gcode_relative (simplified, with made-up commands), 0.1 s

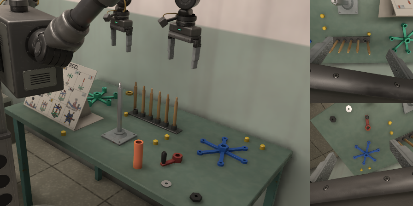R 431 -485 450, 0 0 -100, 0 100 0, 110. L 452 -60 399, 0 0 -100, 0 100 0, 110. Base. Camera -328 -1288 766, 58 71 -40, 79 -61 6

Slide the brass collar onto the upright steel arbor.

T2 G91 G1 X0.4 Y-0.9 Z0.2 A0.0 B0.0 C3.0 S70.0
